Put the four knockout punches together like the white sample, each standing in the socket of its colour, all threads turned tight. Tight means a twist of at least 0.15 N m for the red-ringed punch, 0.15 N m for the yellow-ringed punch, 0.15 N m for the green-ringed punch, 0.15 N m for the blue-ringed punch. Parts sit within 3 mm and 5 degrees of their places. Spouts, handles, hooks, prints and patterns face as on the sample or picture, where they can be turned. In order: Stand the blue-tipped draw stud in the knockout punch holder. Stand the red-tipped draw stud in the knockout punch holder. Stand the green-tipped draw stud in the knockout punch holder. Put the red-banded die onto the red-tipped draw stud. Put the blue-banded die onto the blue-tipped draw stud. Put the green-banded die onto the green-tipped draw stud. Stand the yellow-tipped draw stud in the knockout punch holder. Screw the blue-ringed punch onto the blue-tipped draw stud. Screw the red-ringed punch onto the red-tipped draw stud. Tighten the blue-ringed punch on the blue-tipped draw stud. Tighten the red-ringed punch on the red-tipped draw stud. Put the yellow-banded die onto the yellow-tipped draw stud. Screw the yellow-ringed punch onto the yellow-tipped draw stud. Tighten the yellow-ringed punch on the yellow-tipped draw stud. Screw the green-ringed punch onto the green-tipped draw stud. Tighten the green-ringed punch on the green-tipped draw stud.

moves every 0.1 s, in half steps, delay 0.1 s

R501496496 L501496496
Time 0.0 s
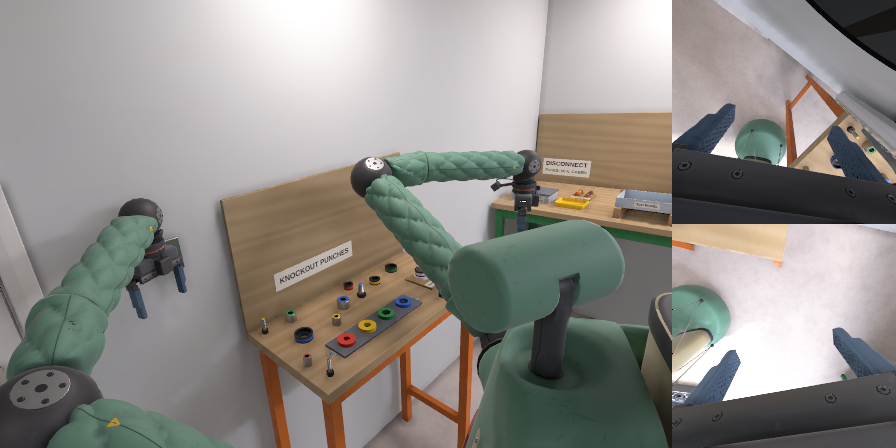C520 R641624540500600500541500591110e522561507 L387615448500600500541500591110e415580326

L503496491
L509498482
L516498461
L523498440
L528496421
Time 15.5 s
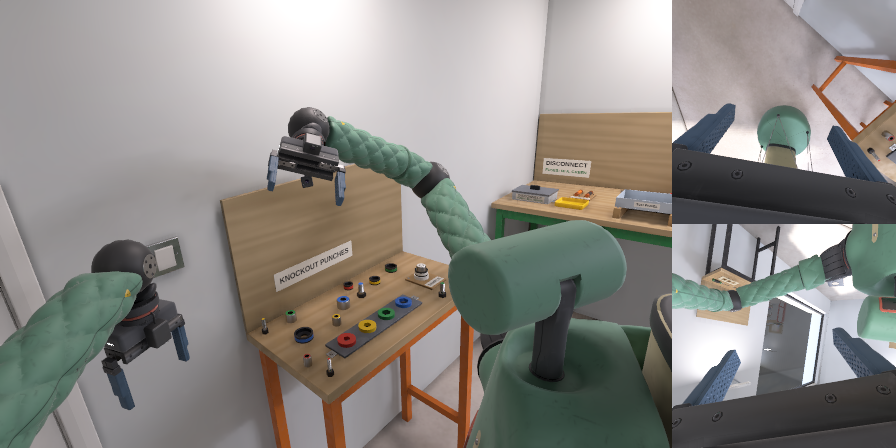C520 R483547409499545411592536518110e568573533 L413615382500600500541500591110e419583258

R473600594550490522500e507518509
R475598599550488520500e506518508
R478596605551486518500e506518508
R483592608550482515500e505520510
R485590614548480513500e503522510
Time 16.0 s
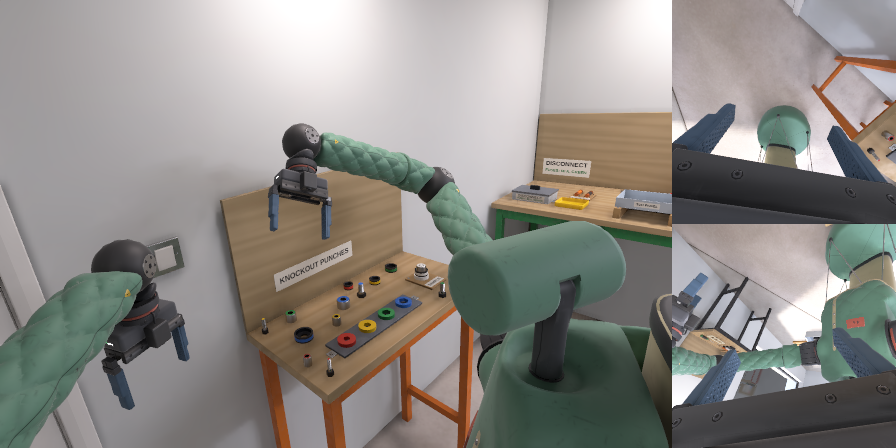C520 R475575437496580440581538545110e573578535 L413615382500600500541500591110e419583258

R487586616549478511500e508514507
R490582617549478507500e511510506
R496580619549476505500e508516507
R500572614546478501500e506522508
R500566608543482498500e504522508
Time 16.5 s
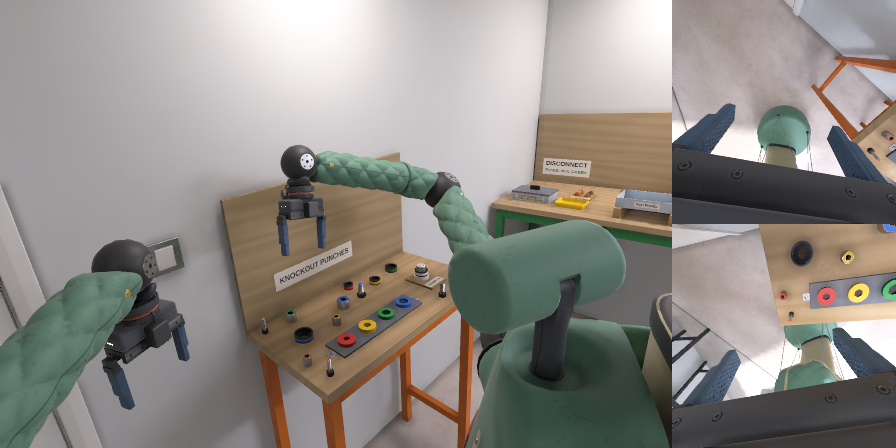C520 R472598471498598480566517574110e578583538 L413615382500600500541500591110e419583258

R501544577530488498500e500518506
R502526547520492498500e497510503
R500508517511496500500
R500500500
hold
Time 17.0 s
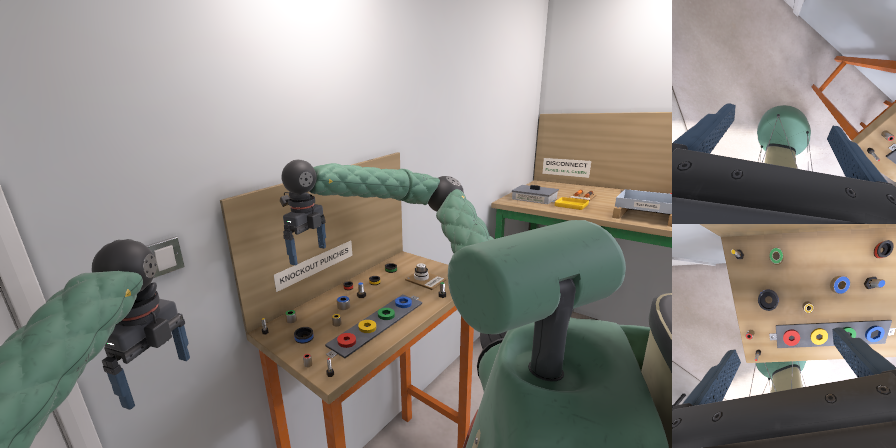C520 R472608487500600500560500580110e581587540 L413615382500600500541500591110e419583258

hold
R501496496
hold
R500494494
R499494491
hold
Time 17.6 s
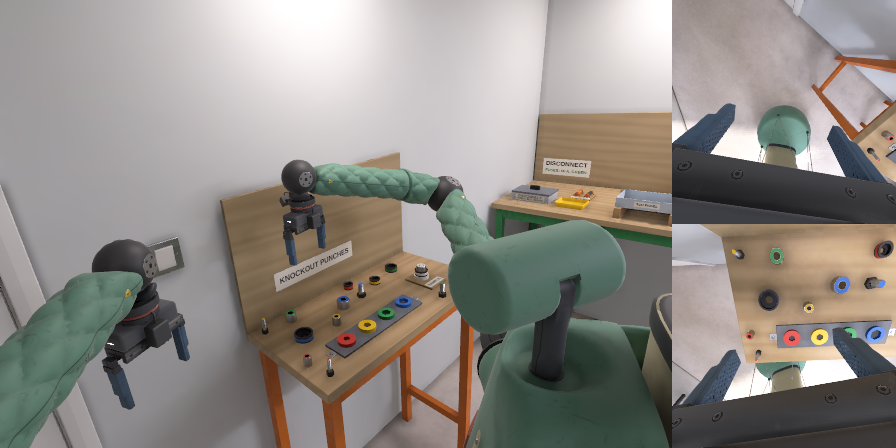C520 R472608486500600500560500580110e581587540 L413615382500600500541500591110e419583258

R499496496
hold
hold
B500499499
B498494491
B493485477
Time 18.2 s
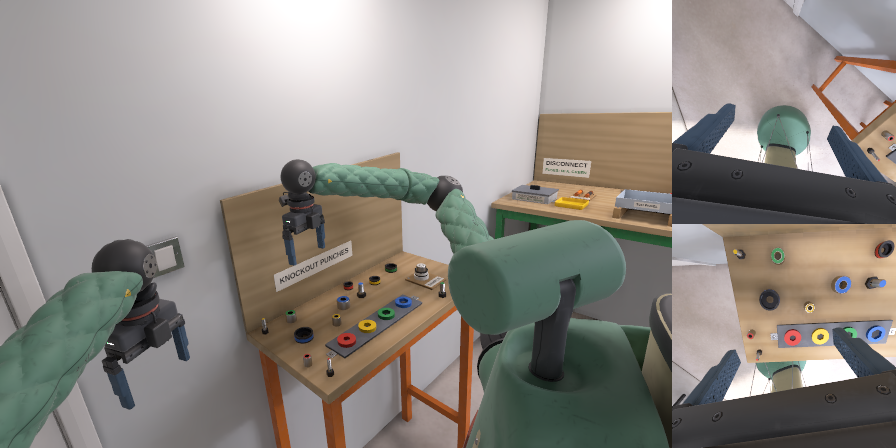C520 R472607486500600500560500580110e581587540 L413615382500600500541500591110e419583259

B488475463
B484466450
B481459439
B479455432
B478454431
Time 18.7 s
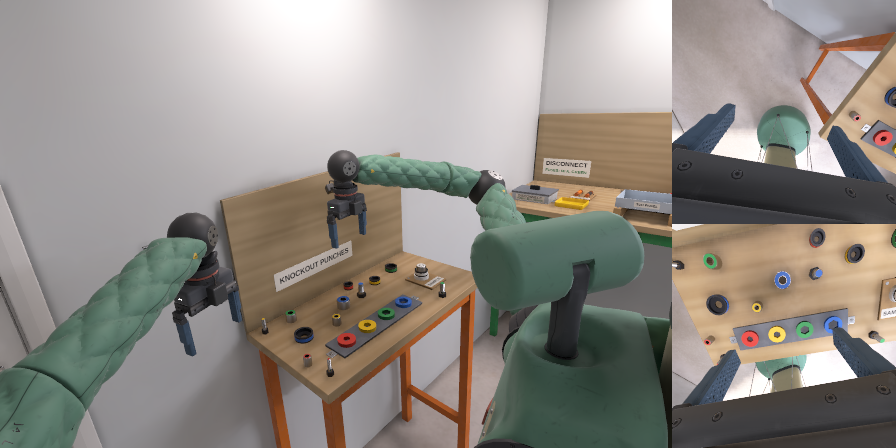C520 R507607511500600500571500570110e624587547 L433615418500600500555500584110e420582295

B479456433
B482462442
B485468451
B490477466
B495489483
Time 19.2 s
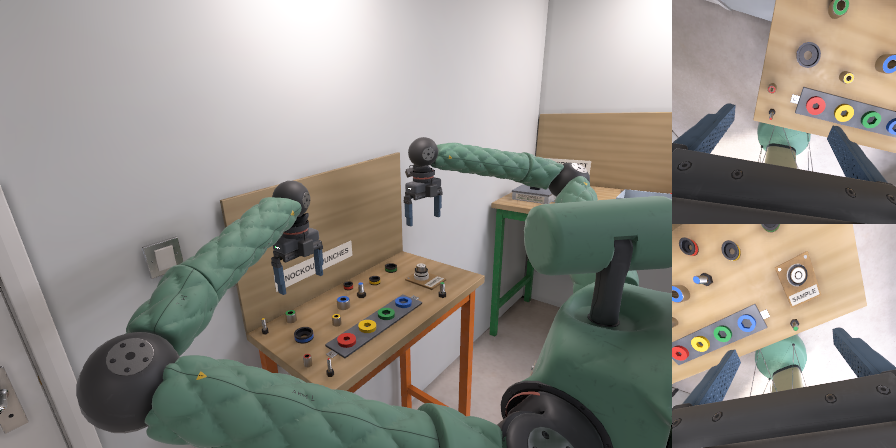C520 R566607538500600500585500552110e685586546 L472615464500600499572501569110e430583346

hold
hold
hold
hold
hold
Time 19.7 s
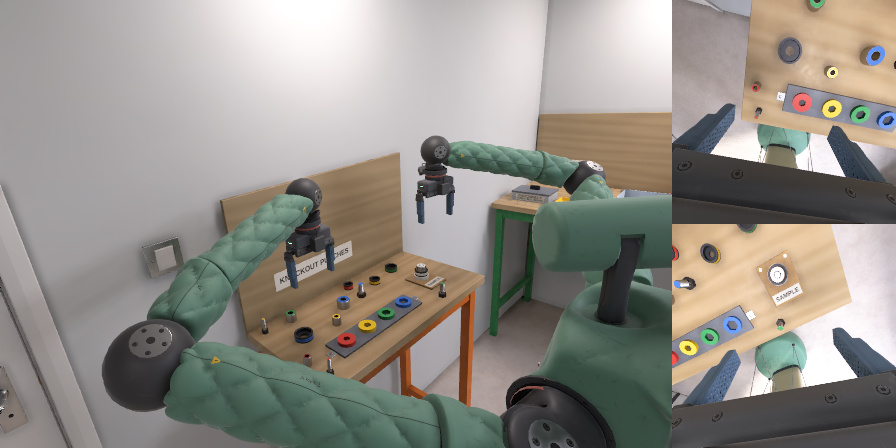C520 R572607540501600500587499549110e694586545 L476616469500600500574500567110e432583353

hold
hold
hold
hold
hold
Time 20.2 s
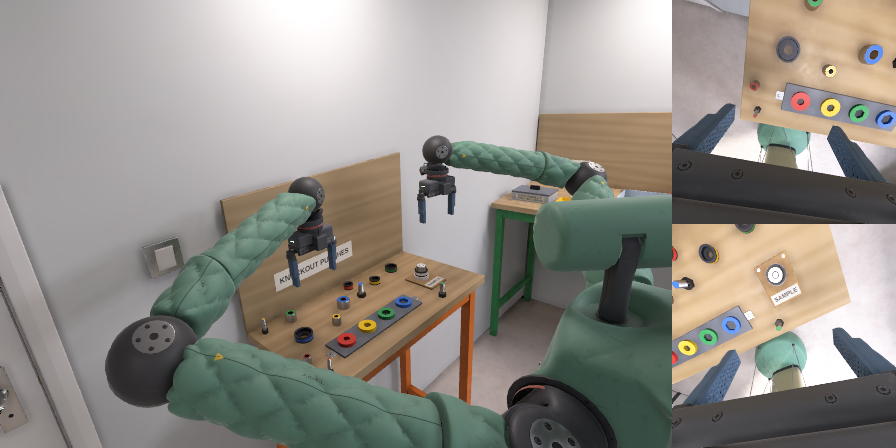C520 R573607540500600500587500549110e694587545 L477615469500600500574500567110e433583353

E512500
E538501
E572502
E602502
E617503
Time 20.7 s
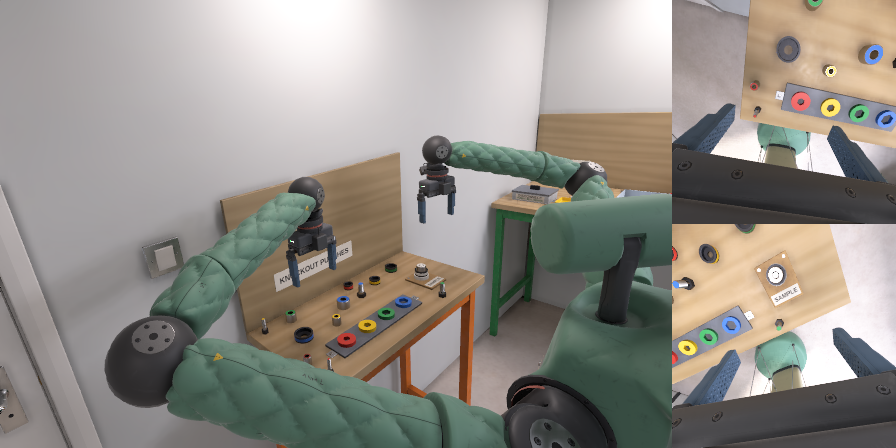C520 R573607540500600500587500549110e694587545 L477615469500600500574500567110e433583353

E615502
E595502
E561501
hold
hold
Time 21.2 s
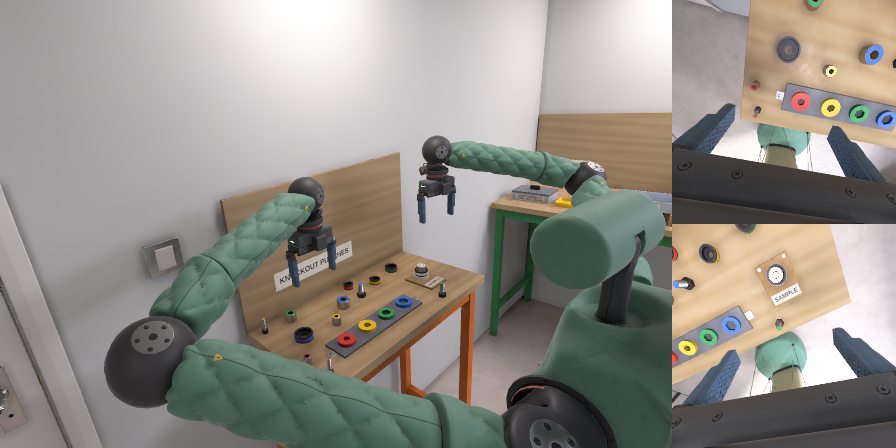C520 R573607540500600500587500549110e694587545 L477615469500600500574500567110e433583353

hold
hold
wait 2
R491502496500498500460 L502506491500500500460
R479512494500496500460 L503518482500500500460
R460524493500494500460 L504536468500500500460
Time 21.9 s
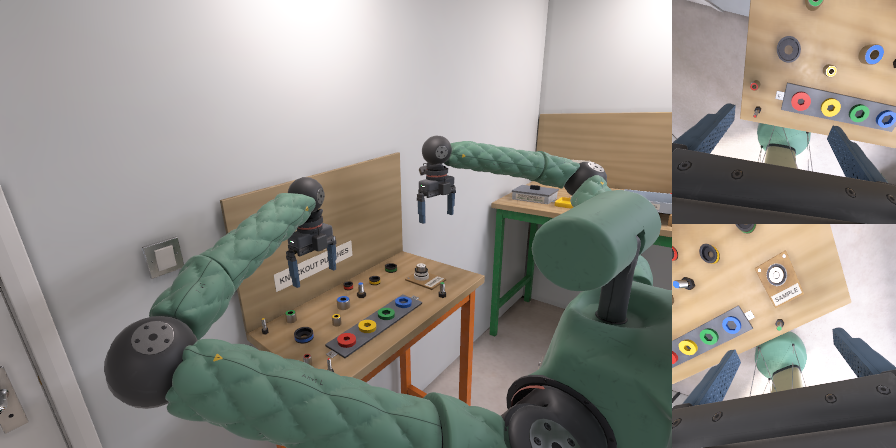C520 R572608540500600500587500550110e693587545 L477616469500600500574500567104e432583353

R443534492500494500500 L507552458500498500460
R429546491500492500460 L510566447500498500462e486536462
R422552491502492501465e423496519 L512578441e487540455
R417554490502492501500e418496519 L513580437e486544452
R416554492502492501500e413500519 L513580437e488546453
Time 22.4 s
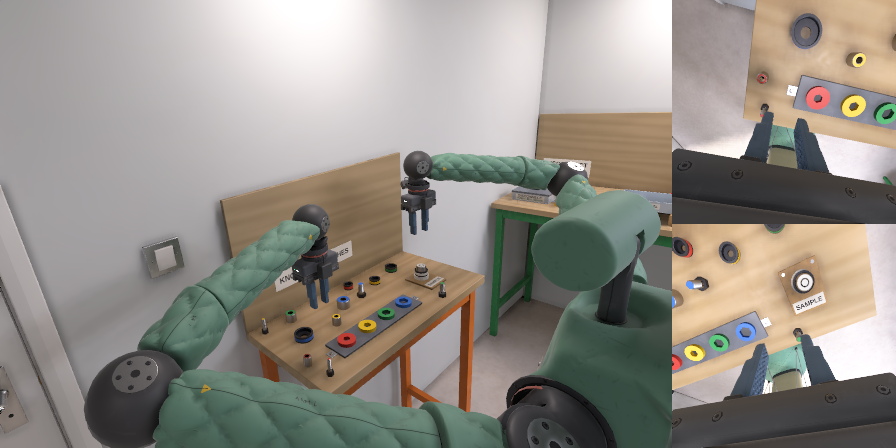C520 R556619539501600500583500555035e680586549 L479632457500600499574501568026e429591342

R419554491500492500500e412506517 L511574443e488544456
R420554490500492500500e411510515 L511570448e493540462
R419554491500494503500e410512513 L510554463500498500500
R420554493500494503500 L506532479
R422554494500492500500 L503514492
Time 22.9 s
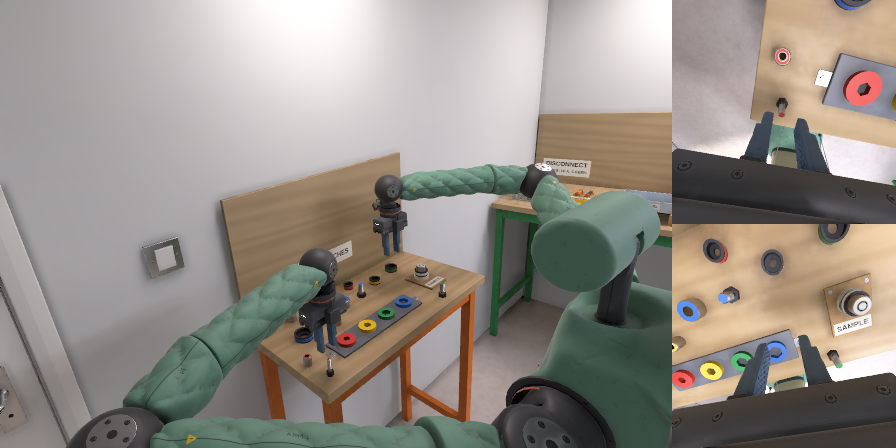C520 R533635537501600500579499561035e658586553 L482652443500600500573500568026e427601330

R420554493500492500500
R420554493500492503500e410520503
R429552494500492503500
R454538495502494501500 L504496498
R477524498502496501500
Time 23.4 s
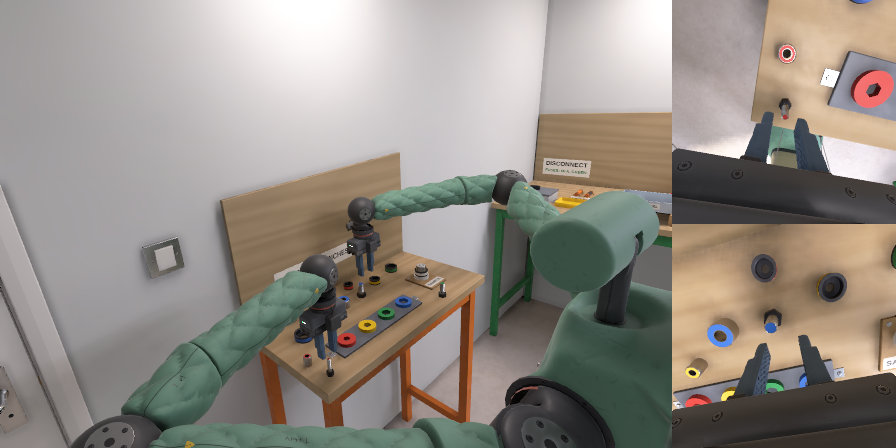C520 R511650535501600500574500567035e636591554 L482655442500600499573500568026e427602329

R491510498
hold
hold
hold
hold
R504496501
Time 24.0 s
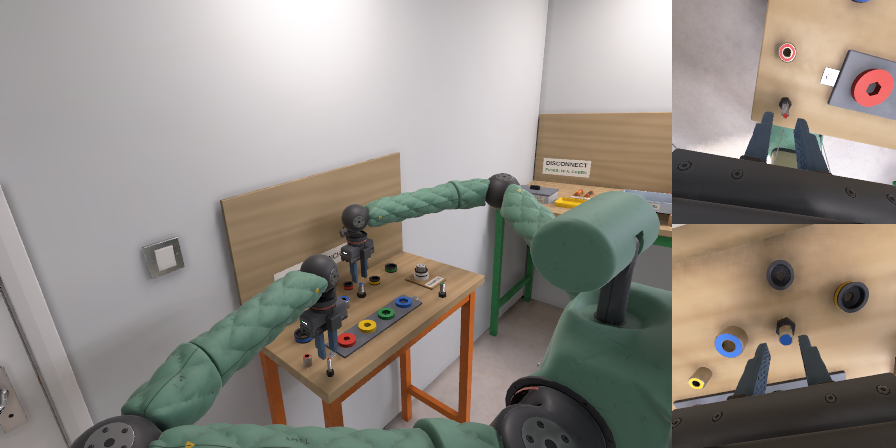C520 R507654535500600501573500568035e632592554 L482654442500600500573500568026e427602329

R506498502 L503496502
R508498503 L505496504
hold
L504498501
hold
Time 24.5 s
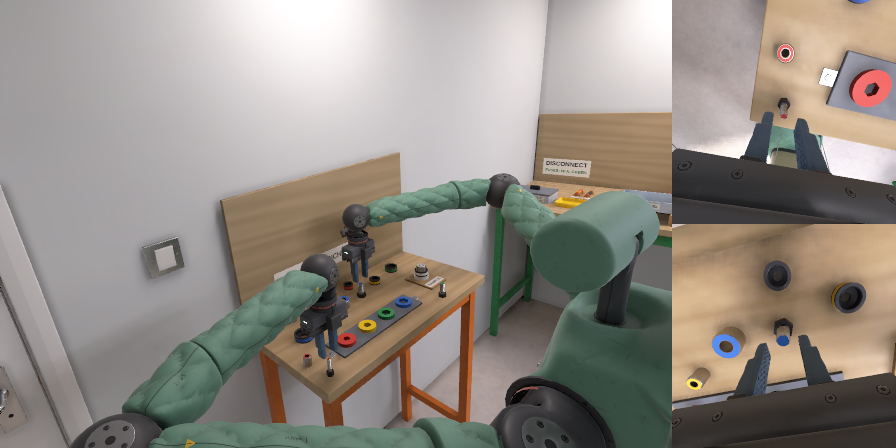C520 R508654535500600500573500568035e633593554 L482654443500600500573500568026e427602330

hold
R503510500 L503510500
R501522498 L501522498
R500534500 L501534498
R502538501 L503540500
R503532500e489518504 L503532500
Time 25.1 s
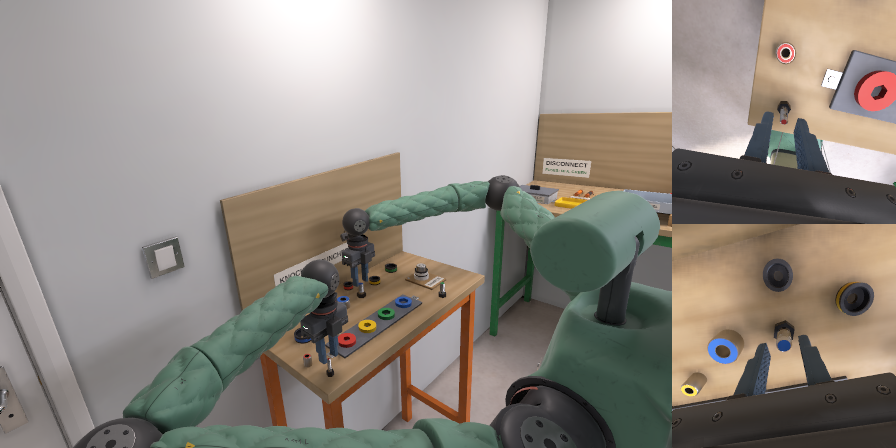C520 R508659535500600500573499568035e632595555 L482659442500600500573500568026e427604330

R504520498e489510502 L503520500
R504508498
hold
hold
R503498500500500500465 L503498500500500500474
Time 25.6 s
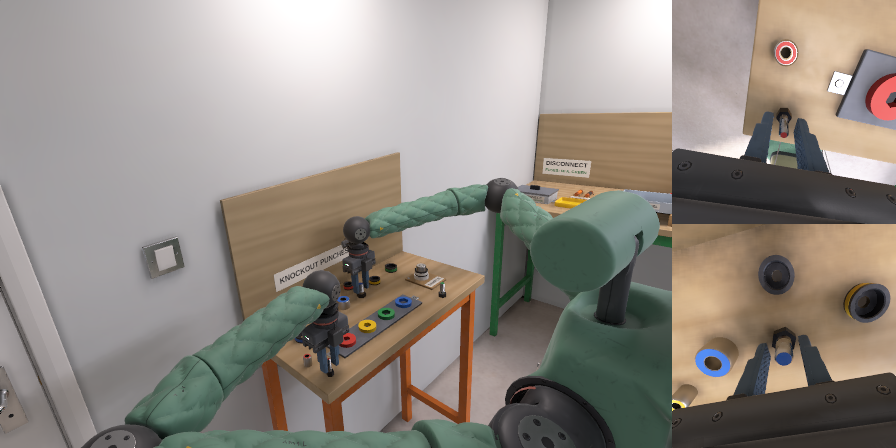C520 R508665535500600501573499568035e632597555 L482665442500600500573500568026e426607330

hold
hold
hold
hold
hold
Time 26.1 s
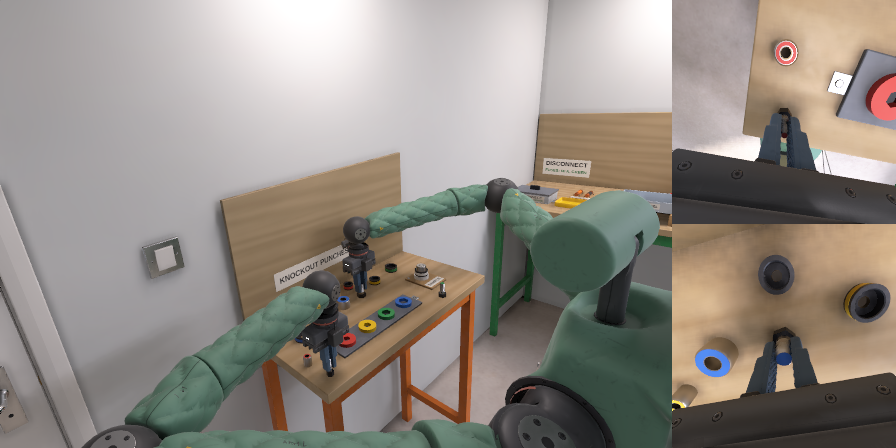C520 R508665535500600501573499568017e632597555 L482665442500600500573500568008e426607330

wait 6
R503492500500498500500 L503490500500498500500
R503482500500494500500 L502480501500494500500
R513470492500488500500 L508470513502490501500e502482521
R532464481500484500500 L518462536502486501500e501472548
R553464470499482502500 L529462562500482500500e501470581
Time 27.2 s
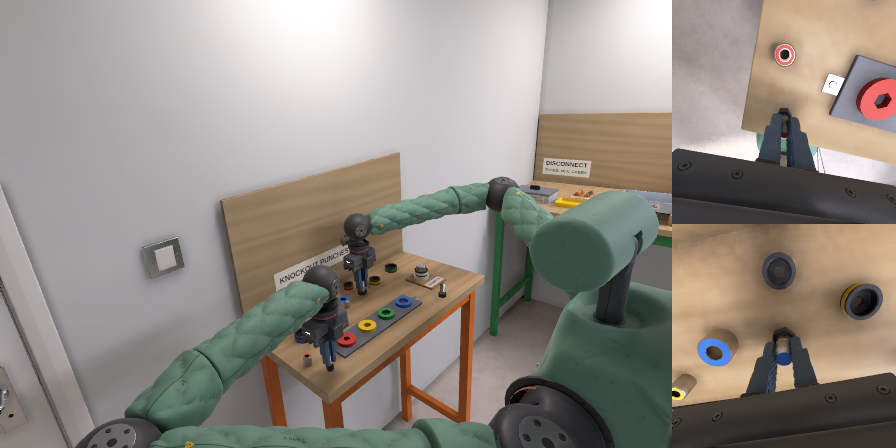C520 R509661534501600501569499573017e633596555 L483661444500600500569500572008e426605331

R570472460499480502500 L536470582500480500500e503472602
R576480455500480500500 L538480589500480500500e507476608
R579486452498482499500 L537486588500482500500e509484607
R577488451498482499500 L528494569500484500500e511490588
R576490452500480500500 L519502544502488501500
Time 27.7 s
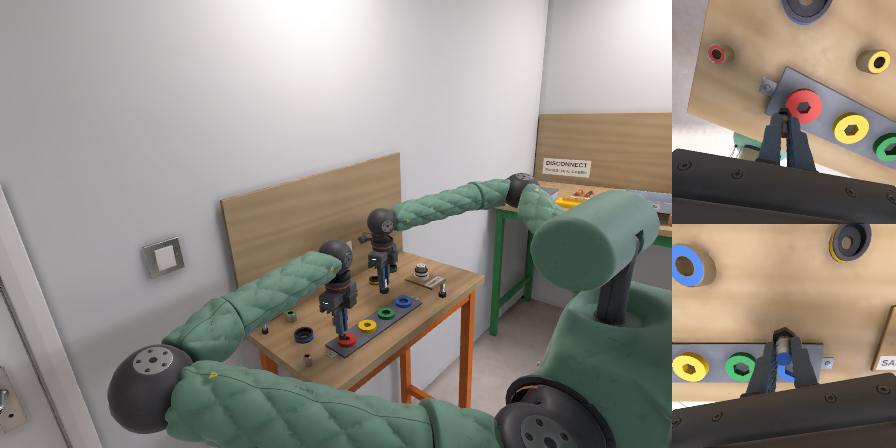C520 R528656522500600500554500584017e648594556 L492655467500600499555501584008e428596356

R560496460501482498500 L512502521503492500500
R542502471500486497500
R519504484498492499500
L498500499
R501498496
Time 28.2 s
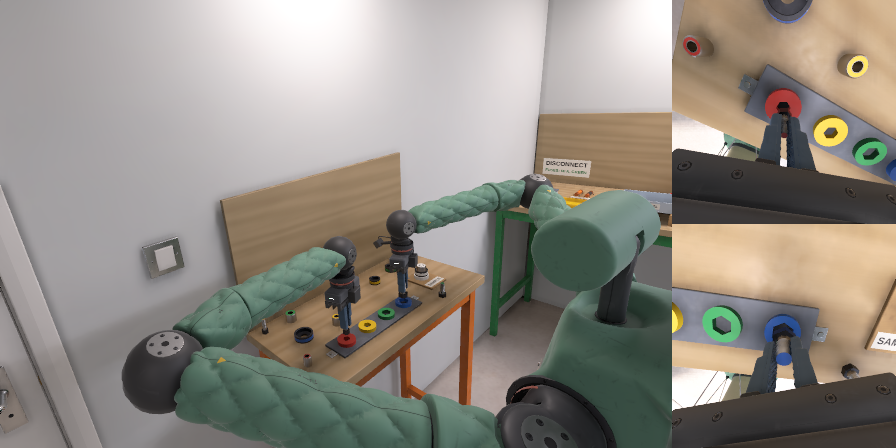C520 R540656515500600500543500590017e659596556 L494656471500600500551500586008e429595363

hold
L501496496
hold
hold
R498496496e490496500 L499496494
